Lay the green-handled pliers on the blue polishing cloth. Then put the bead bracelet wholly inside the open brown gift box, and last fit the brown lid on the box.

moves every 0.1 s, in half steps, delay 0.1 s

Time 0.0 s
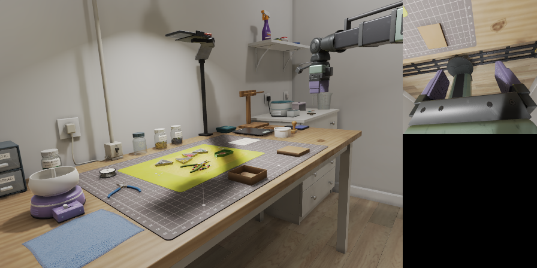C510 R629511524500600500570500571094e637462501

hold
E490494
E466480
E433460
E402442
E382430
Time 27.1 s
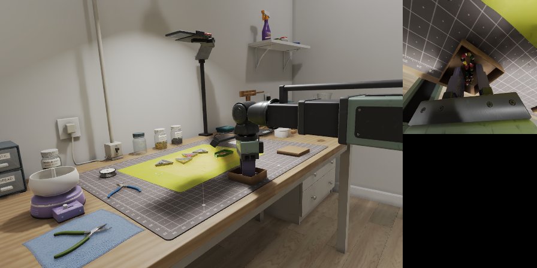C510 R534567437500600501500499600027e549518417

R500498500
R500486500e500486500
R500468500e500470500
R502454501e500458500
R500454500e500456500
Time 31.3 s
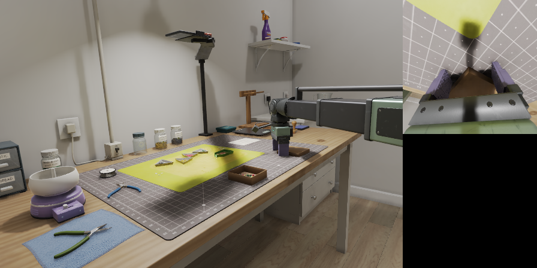C510 R580570503500600499503501600082e585521480

R516500500
R523500497503510499500
R527500493503520499500
R535500488500528500500
R543500486500534500500
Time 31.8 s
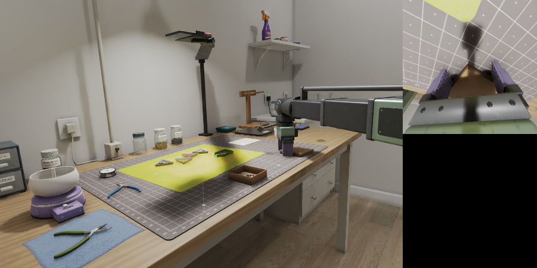C510 R587570502500600500517500599082e591521477

R545500483500538500500
R540500480500536500500
R531500483500528500500
R521500489498518499500
R510500494498510499500
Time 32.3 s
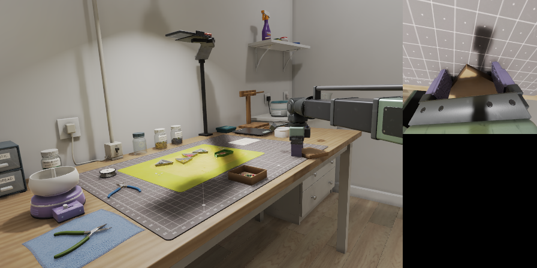C510 R597570498500600500544500590082e600521473

hold
hold
hold
R500494500
R500482500e500482500
R500468500e500468500
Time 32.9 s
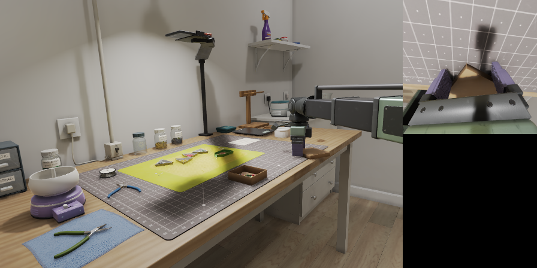C510 R597568497500600500546500589082e600520473

R500460500e500460500
R500464500e500464500
R500478500e500478500
hold
hold
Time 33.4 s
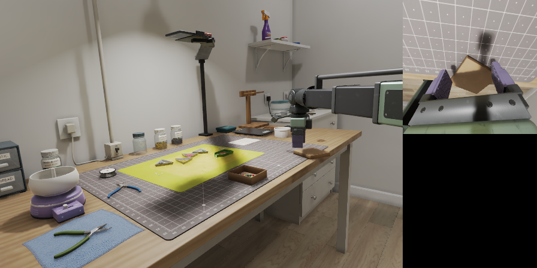C510 R597561497500600500546500589082e600512473

R501502498501502503468
R500500488499510513500
R500498477496522526500
R502492466494536541500
R503482460492548553500
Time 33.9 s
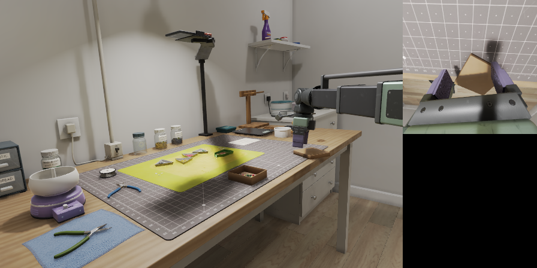C510 R597560493481598499559512580065e608512468

R506470462487552557500
R510458467486552559500
R515448474485550561500
R522438478484548563500
R531430486482546561500
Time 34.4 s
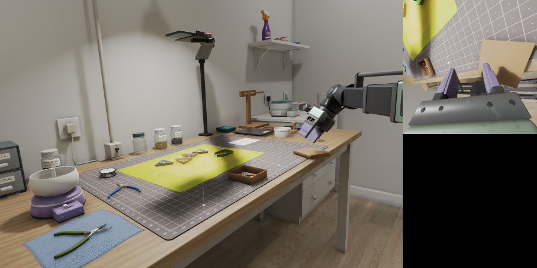C510 R600550485437577508571553546050e626513458

R541422489481544563500
R552416494482542566500
R565410497484540567500
R576404496484536570500
R584404496485532568500
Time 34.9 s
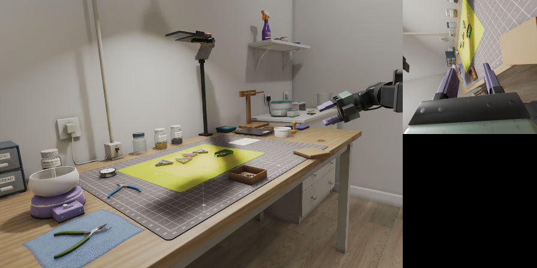C510 R614528482410533530537592510050e649512445

R576420497490524557500
R558440497494516541500
R532466498497508524500
hold
hold
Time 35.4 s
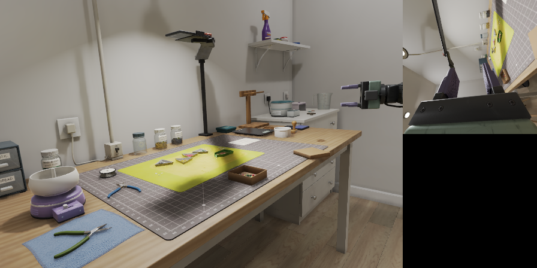C510 R630513481410501544501600499050e664512437

hold
hold
R502504501e502506501
R500514500e502516501
R500526500e500526500
R500536500e500536500
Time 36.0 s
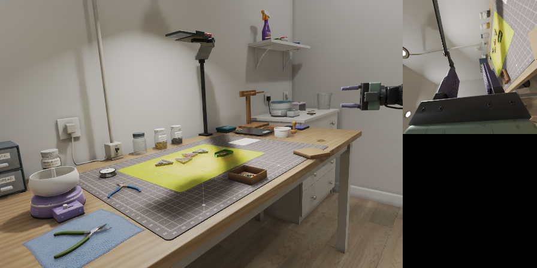C510 R630516481410500544500600500050e664515437

R500544500e500540500
R500550500e500544500
R500556500e500544500
R500554500e500542500
R500548500e500542500
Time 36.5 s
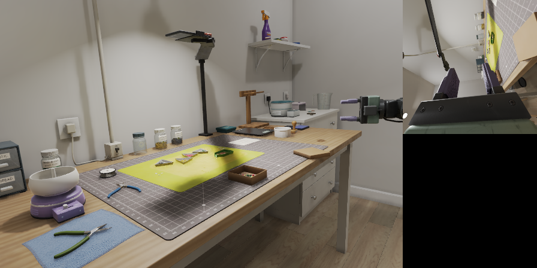C510 R630527481410502544502600499050e664525437

R500550500e500542500
R500550500e500542500
R500548500e500542500
R500548500e500542500
R500550500e500542500
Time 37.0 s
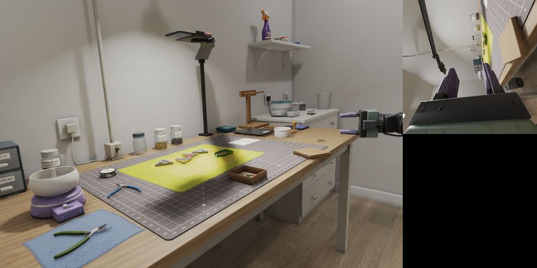C510 R630540481410502544502600499050e664538437

R500550500e500542500
R500548500e500542500
R500550500e500542500
R500550500e500542500
R500548500e500542500
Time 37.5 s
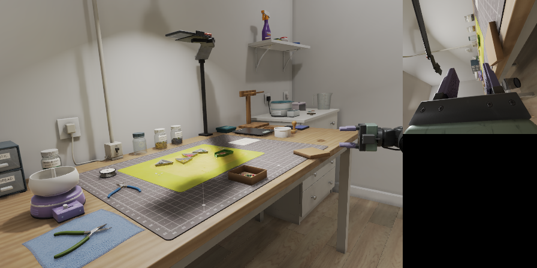C510 R630554481410502544502600499050e664553437

R500548500e500544500
R500548500e500542500
R500548500e500542500
R500542500e500542500
R500532500e500540500
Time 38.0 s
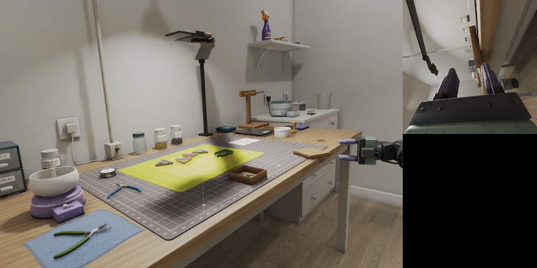C510 R630566481410501544501600500050e664565437

R500522500e500526500
hold
hold
hold
hold
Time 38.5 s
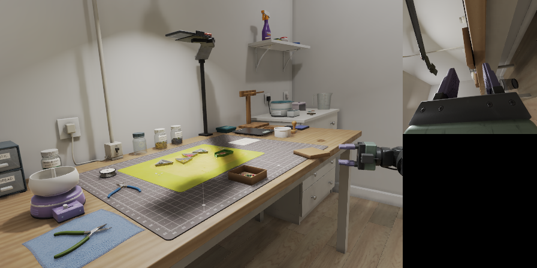C510 R630568481410500544500600500050e664568437

R487500506
R477500512502500501500
R471500513
R470500512
R475498511
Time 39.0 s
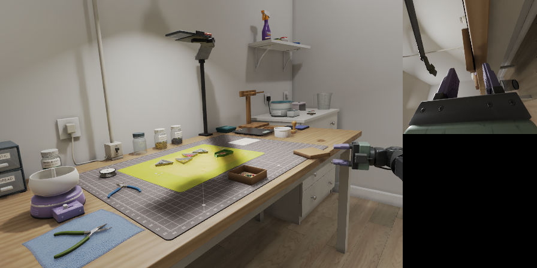C510 R623568484410500544500600501050e659569440

R483498509
R491500504
hold
hold
R500500500500500500462
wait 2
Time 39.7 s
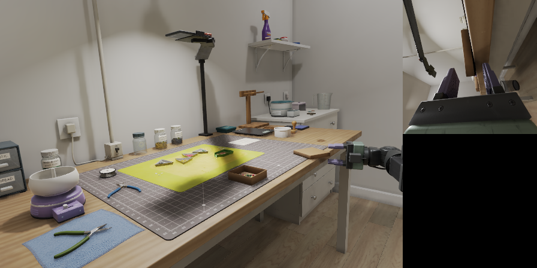C510 R621568485410499544500600501050e657569441

hold
hold
hold
hold
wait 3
R500496500
